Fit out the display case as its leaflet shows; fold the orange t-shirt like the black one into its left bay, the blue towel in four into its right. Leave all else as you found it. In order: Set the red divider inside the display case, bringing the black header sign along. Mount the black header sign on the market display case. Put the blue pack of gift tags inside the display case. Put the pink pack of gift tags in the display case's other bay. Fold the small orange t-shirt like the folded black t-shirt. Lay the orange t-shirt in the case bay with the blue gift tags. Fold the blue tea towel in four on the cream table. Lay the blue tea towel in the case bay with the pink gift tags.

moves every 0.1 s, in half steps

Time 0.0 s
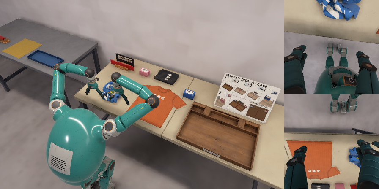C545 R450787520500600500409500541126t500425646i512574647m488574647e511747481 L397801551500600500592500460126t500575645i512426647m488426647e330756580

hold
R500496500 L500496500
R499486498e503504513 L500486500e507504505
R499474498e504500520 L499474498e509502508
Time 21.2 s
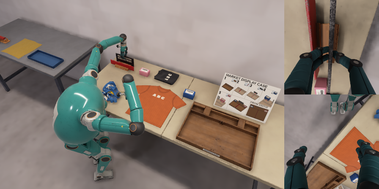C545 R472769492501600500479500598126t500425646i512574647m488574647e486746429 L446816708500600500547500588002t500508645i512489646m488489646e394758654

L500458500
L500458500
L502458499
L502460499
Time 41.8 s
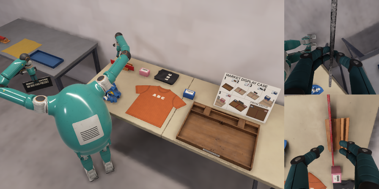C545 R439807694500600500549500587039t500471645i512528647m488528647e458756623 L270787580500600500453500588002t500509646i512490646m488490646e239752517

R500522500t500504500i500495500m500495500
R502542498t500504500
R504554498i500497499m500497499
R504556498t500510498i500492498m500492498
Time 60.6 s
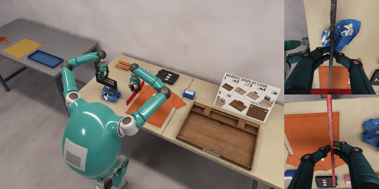C545 R481794555500600501412500548002t500491645i512510646m488510647e532750503 L416787589500600500548500588002t500508645i512489646m488490646e346752580

B500480500
B500478499
B500477499
B500475500
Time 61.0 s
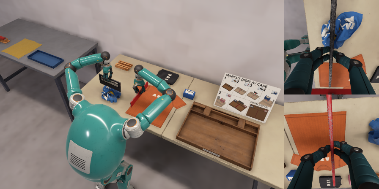C545 R489794551500600501412500548002t500491645i512510646m488510647e541750499 L423787585500600500548500588002t500508645i512489646m488490646e354752576

B501473500
B501472500
B500471500
B500469500
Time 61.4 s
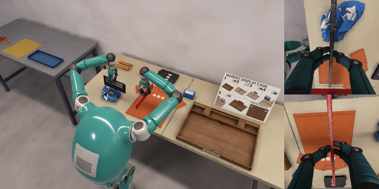C545 R501794545500600500412500548002t500491645i512510646m488510647e551750493 L435787579500600500548500588002t500508645i512489646m488490646e365752570

B500468500
B500467500
B500466500
B501465500
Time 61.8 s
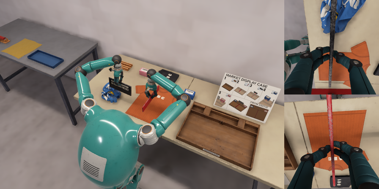C545 R513794538500600501412500548002t500491645i512510646m488510647e564750486 L447787572500600500548500588002t500508645i512489646m488490646e377752564

B501464500
B500463500
B500462500
B500461500
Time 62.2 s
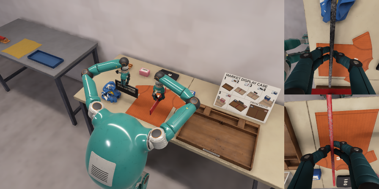C545 R527794530500600501412500548002t500491645i512510646m488510647e578750479 L462787564500600500548500588002t500508645i512489646m488490646e392752556

B500461500
B500461500
B501460500
B501459500
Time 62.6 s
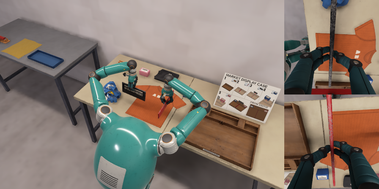C545 R542794522500600501412500548002t500491645i512510646m488510647e593750471 L477787556500600500548500588002t500508645i512489646m488490646e407752548

B500459500
B500459500
B500459500
B500459500
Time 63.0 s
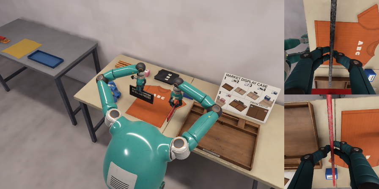C545 R556794515500600501412500548002t500491645i512510646m488510647e609750462 L491787549500600500548500588002t500508645i512489646m488490646e423752539

B500460500
B501460499
B501460499
B500460500
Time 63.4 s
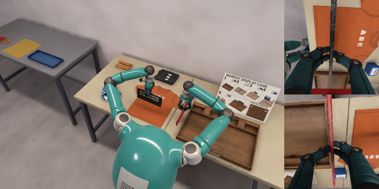C545 R574794505500600501412500548002t500491645i512510646m488510647e625750454 L508787539500600500548500588002t500508645i512489646m488490646e438752531

B500460500
B500461500
B501462500
R499500502 B501462500
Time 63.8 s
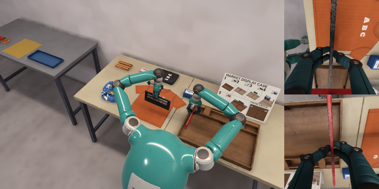C545 R589794497500600501412500548002t500491645i512510646m488510647e640750445 L523787531500600500548500588002t500508645i512489646m488490646e453752523

B500463500
B500464500
B500465500
B500466500
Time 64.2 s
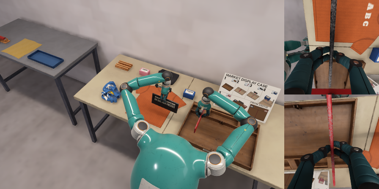C545 R603794490500600501412500548002t500491645i512510646m488510647e654750438 L537787524500600500548500588002t500508645i512489646m488490646e467752516

B500467500
B501468500
B501469500
B500471500
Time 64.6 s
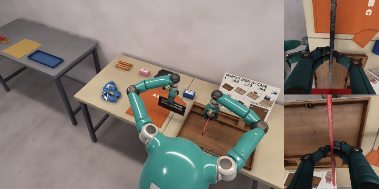C545 R615794483500600501412500548002t500491645i512510646m488510647e666750431 L550787517500600500548500588002t500508645i512489646m488490646e480752509

B500472500
B500474500
B500475500
B500477500
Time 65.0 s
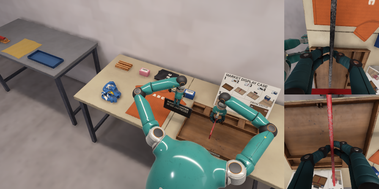C545 R626794478500600501412500548002t500491645i512510646m488510647e676750426 L560787512500600500548500588002t500508645i512489646m488490646e490752503

B500478500
B500480500
B500481500
B500483500
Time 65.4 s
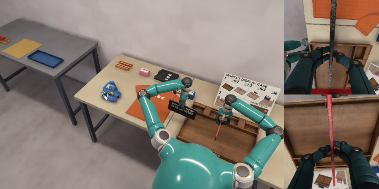C545 R633794474500600501412500548002t500491645i512510646m488510647e684750422 L567787508500600500548500588002t500508645i512489646m488490646e498752499

B500485500
B501487500
B501489500
B500491500
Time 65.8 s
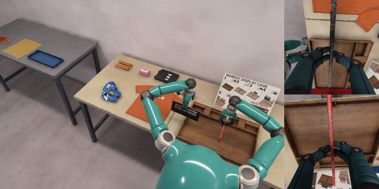C545 R639794471500600501412500548002t500491645i512510646m488510647e689750419 L573787505500600500548500588002t500508645i512489646m488490646e503752497

B500492500
Rt500524487i500479489m500477488 B500494500
B500496500
hold
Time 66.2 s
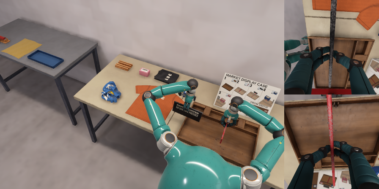C545 R641794469500600501412500548002t500491645i512510646m488510647e692750418 L576787503500600500548500588002t500508645i512489646m488490646e505752495

hold
hold
E510503
E535509
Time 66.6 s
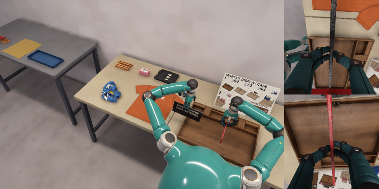C545 R641794469500600501412500548002t500491645i512510646m488510647e692750418 L575787503500600500548500588002t500508645i512489646m488490646e505752495

E568517
E596523
E608526
E599524
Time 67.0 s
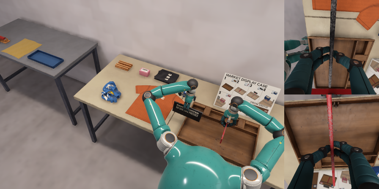C545 R641794469500600501412500548002t500491645i512510646m488510647e692750418 L576787503500600500548500588002t500508645i512489646m488490646e505752495

E571518
hold
hold
hold
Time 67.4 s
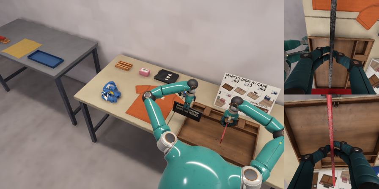C545 R641794469500600501412500548002t500491645i512510646m488510647e692750418 L576787503500600500548500588002t500508645i512489646m488490646e505752495

hold
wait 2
R498502501
R486518508
R474536515
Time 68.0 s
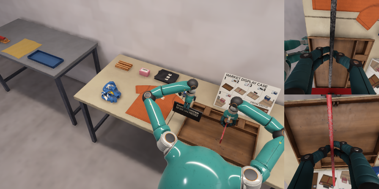C545 R640796470500600501412500548002t500491645i512510646m488510647e691751419 L576787503500600500548500588002t500508645i512489646m488490646e505752495

R472544516
R479546512
R488548507
R492550502
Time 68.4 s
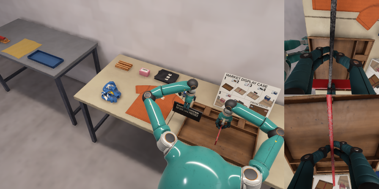C545 R635805473500600500412500548002t500491645i512510646m488510647e689756423 L575787503500600500548500588002t500508645i512489646m488490646e505752495

R497552502500500500500
R498548501
R500530500
hold
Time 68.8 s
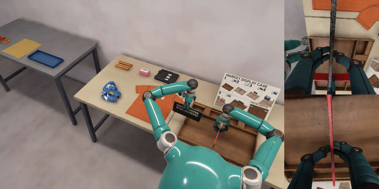C545 R635816473500600500412500548002t500491645i512510646m488510647e689762423 L576787503500600500548500588002t500508645i512489646m488490646e505752495

hold
hold
R499506498
R499512498
R497514499
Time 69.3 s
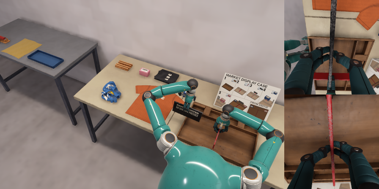C545 R635817473500600500412500548002t500491645i512510646m488510647e689763423 L576787503500600500548500588002t500508645i512489646m488490646e505752495

R498514501e500500500
R500516500
R500512500
R499508498 Lm500519491
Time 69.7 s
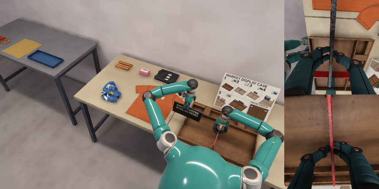C545 R634820473500600500412500548002t500491645i512510646m488510647e689763423 L576787503500600500548500588002t500508645i512489646m488490646e505752495

hold
hold
hold
R500502500
R500506500
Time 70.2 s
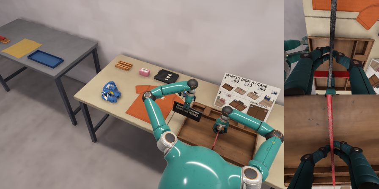C545 R634821473500600500412500548002t500491645i512510646m488510647e689764423 L576787503500600500548500588002t500508645i512489646m488489646e505752495

R500508500
R502506499501500502500
R502506499
R502506499501500502500
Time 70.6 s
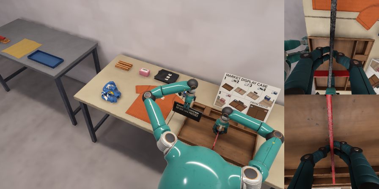C545 R635822473499600501412499548002t500491645i512510646m488510647e690765423 L576787503500600500548500588002t500508645i512489646m488489646e505752495

R500508500
R500508500
R499508498501500502500
R499506498
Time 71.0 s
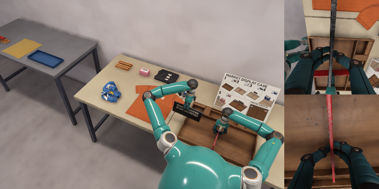C545 R635824473498600501412498548002t500491645i512510646m488510647e690766423 L576787503500600500548500588002t500508645i512489646m488489646e505752495

R500504500
R500502500
hold
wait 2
R498500501
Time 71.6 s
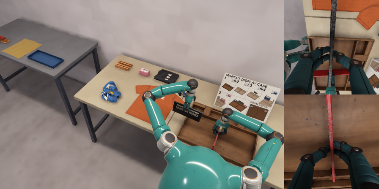C545 R635824473498600501412498548002t500491645i512509646m488510647e690766422 L576787503500600500548500588002t500508645i512489646m488489646e505752495

hold
R500500500502502499500
R500502500503502498500
R499504498503500498500i500480490
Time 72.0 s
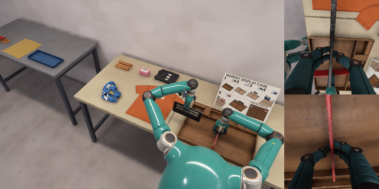C545 R635824473498600502413498549002t500491645i512509646m488510647e690766422 L576787503500600500548500588002t500508645i512489646m488489646e505752495

R499508498505498497500
R499510498
R500510500502500499500
hold
hold
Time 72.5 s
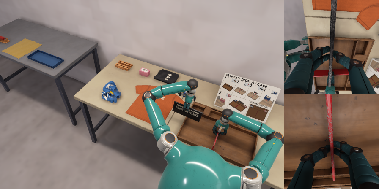C545 R635825473499600504413497549001t500491645i512509646m488509647e691766422 L576787503500600500548500588002t500508645i512489646m488489646e505752495

R500502500
R500496500498500501500
R498496501
R498496501
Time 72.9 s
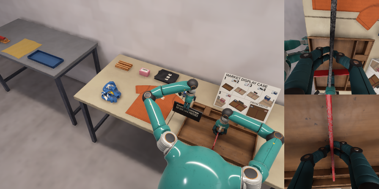C545 R634824473499600503413498549002t500491645i512509646m488510647e690766422 L576787503500600500548500588002t500508645i512489646m488489646e505752495

R498496501500500500500
hold
R500500500
hold
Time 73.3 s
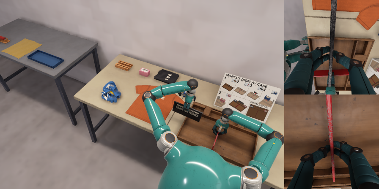C545 R634824473499600502413498549002t500491645i512509646m488510647e690766422 L576787503500600500548500588002t500508645i512489646m488489646e505752495

Ri500481491
R498494501503500498500
R498490501507500496500
R500488500507500496500
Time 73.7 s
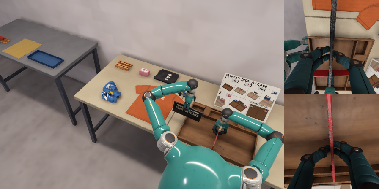C545 R634823473500600505413498549002t500491645i512509646m488510647e690765422 L576787503500600500548500588002t500508645i512489646m488489646e505752495

R501488502507500496500
R501494502
R500502500
R500508500
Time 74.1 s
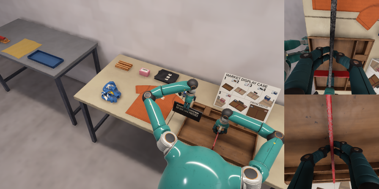C545 R635822473502600508413498549002t500491645i512510646m488510647e691764422 L576787503500600500548500588002t500508645i512489646m488489646e505752495

R500508500
R500508500
R500506500
R500504500
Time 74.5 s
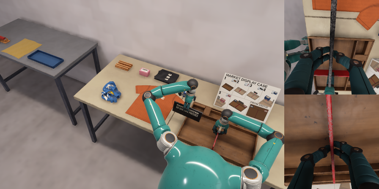C545 R635823473502600508413498549002t500491645i512510646m488510647e691765422 L576787503500600500548500588002t500508645i512489646m488489646e505752495

hold
hold
hold
R500504500
R500508500
